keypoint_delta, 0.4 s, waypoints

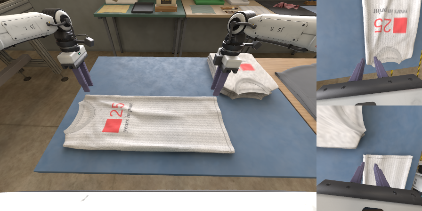R 262 404 396, 0 99 -17, -12 -17 -98, 36. L -331 405 421, 1 98 -18, 8 -18 -98, 36. Base. Head 0 53. Camera 485, 0 80 60, 100 0 0

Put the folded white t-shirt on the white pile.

R483486474507501507484501502 L521485495515502502492501508 B500500500
